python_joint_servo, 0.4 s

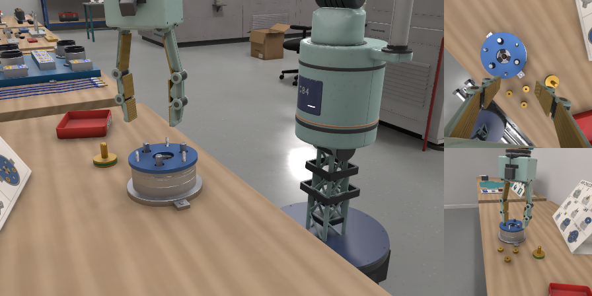R joints -24 45 89 0 46 -19, 816 348 981, -1 0 -100, 68 -74 0, 86. Torso joints 163. Camera 1084 1135 1231, -44 -82 -37, -88 48 -1
arm.servo_j([-0.417, 0.792, 1.552, -0.001, 0.806, -0.327])
arm.gripper.move(0.086)
torso.move(0.163)

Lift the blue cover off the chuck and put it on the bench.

arm.servo_j([-0.487, 0.846, 1.439, -0.002, 0.858, -0.526])
arm.gripper.move(0.144)
